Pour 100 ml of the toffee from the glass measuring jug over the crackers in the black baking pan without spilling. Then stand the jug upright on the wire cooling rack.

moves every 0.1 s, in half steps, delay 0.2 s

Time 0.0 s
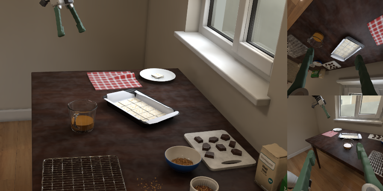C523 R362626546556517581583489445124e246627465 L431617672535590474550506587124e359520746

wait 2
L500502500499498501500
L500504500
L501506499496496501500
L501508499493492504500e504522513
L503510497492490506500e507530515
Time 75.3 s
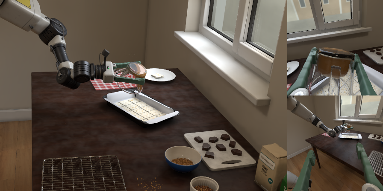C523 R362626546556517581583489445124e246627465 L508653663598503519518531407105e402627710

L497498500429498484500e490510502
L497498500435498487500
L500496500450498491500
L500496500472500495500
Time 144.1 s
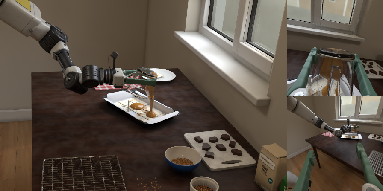C523 R362626546556517581583489445124e246627465 L519652647598503520520500402105e406631693

hold
hold
hold
hold
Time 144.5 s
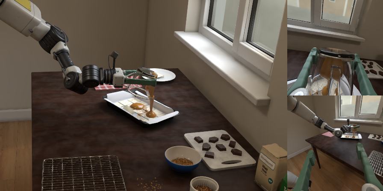C523 R362626546556517581583489445124e246627465 L519652647598503520520500402105e406631693

hold
hold
hold
hold
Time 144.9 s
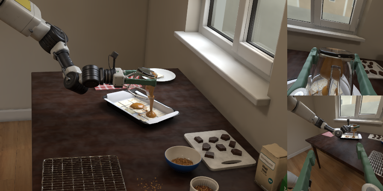C523 R362626546556517581583489445124e246627465 L519652647598503520520500402105e406631693

hold
hold
hold
hold
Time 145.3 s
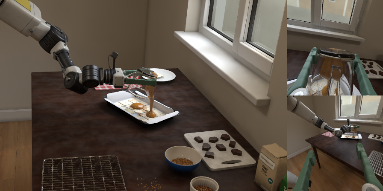C523 R362626546556517581583489445124e246627465 L519652647598503520520500402105e406631693

hold
hold
hold
hold
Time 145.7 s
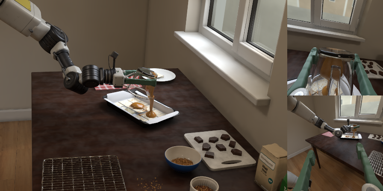C523 R362626546556517581583489445124e246627465 L519652647598503520520500402105e406631693

hold
hold
hold
hold
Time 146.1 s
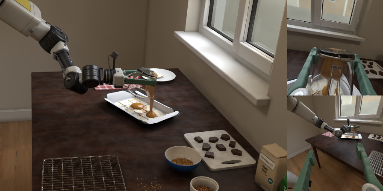C523 R362626546556517581583489445124e246627465 L519652647598503520520500402105e406631693

hold
hold
hold
hold
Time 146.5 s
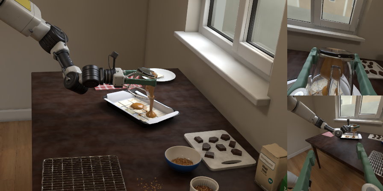C523 R362626546556517581583489445124e246627465 L519652647598503520520500402105e406631693

hold
hold
L499494499
L497492500
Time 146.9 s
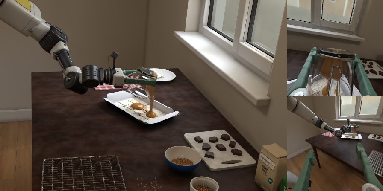C523 R362626546556517581583489445124e246627465 L519652647598503520520500402105e406631693

L499492501
L499494501
hold
L499498501
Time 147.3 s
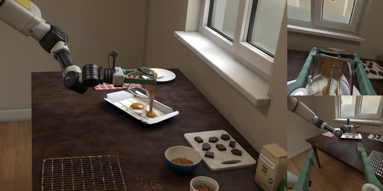C523 R362626546556517581583489445124e246627465 L519651647598503520520500402105e406631694

L499502501
L500504500
L499504499
L497502500
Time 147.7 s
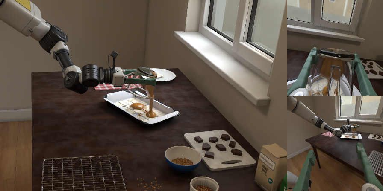C523 R362626546556517581583489445124e246627465 L519651648598503520520500402105e406631694

L497502500
hold
hold
L499494501
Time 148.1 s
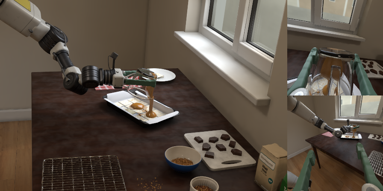C523 R362626546556517581583489445124e246627465 L519653648598503520520500402105e405631693

L499492501
L499490501
L499490499
L500490500
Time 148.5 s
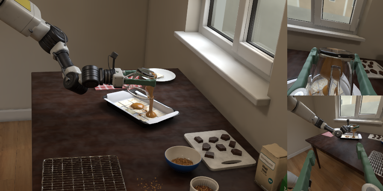C523 R362626546556517581583489445124e246627465 L519652648598503520520500402105e405631694

L499492501
hold
hold
hold
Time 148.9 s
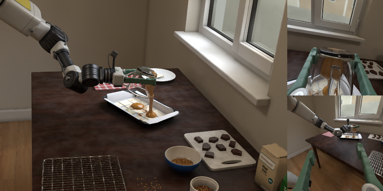C523 R362626546556517581583489445124e246627465 L519651648598503520520500402105e406631694

L497500500
L497504500
L499504501
L500504500
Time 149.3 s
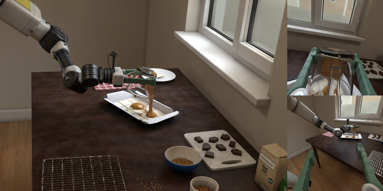C523 R362626546556517581583489445124e246627465 L519651648598503520520500402105e405631694

hold
L497500500
hold
L499496501
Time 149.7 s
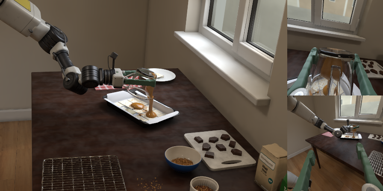C523 R362626546556517581583489445124e246627465 L519653648598503520520500402105e405632694

L500492500
L499490499
L497490500
L499490501
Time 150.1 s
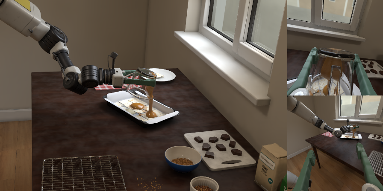C523 R362626546556517581583489445124e246627465 L519652648598503520520500402105e405631694

L499492501e506492506
Le504492504
hold
hold
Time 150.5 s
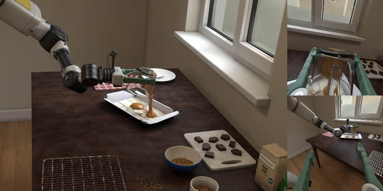C523 R362626546556517581583489445124e246627465 L518651649598503520520500402105e406631695

L497500500
L499502501
L499504501
L500504500
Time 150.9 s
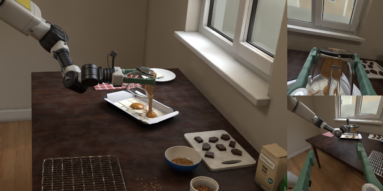C523 R362626546556517581583489445124e246627465 L518651649598503520520500402105e406630695

L499502499
L497500500
hold
L499494501
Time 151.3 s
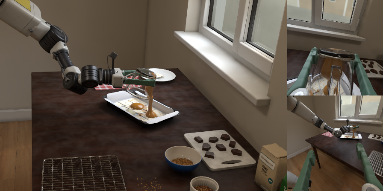C523 R362626546556517581583489445124e246627465 L518653649598503520520500402105e405631694

L499492501
L499490501
hold
hold
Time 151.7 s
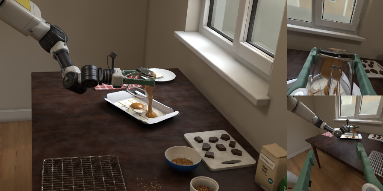C523 R362626546556517581583489445124e246627465 L518652649598503520520500402105e405631695

hold
hold
hold
hold
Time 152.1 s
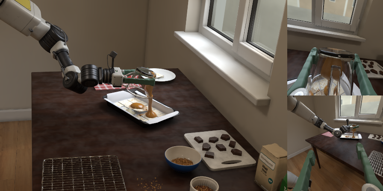C523 R362626546556517581583489445124e246627465 L518652649598503520520500402105e405631695

hold
hold
hold
hold
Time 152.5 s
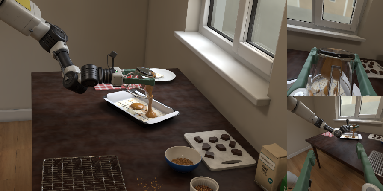C523 R362626546556517581583489445124e246627465 L518652649598503520520500402105e405631695

hold
hold
hold
hold
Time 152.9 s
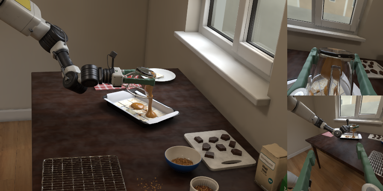C523 R362626546556517581583489445124e246627465 L518652649598503520520500402105e405631695

hold
hold
hold
hold
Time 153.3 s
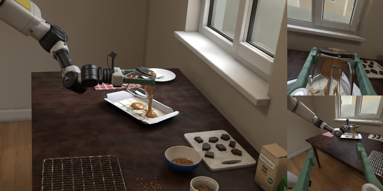C523 R362626546556517581583489445124e246627465 L518652649598503520520500402105e405631695

hold
hold
hold
hold
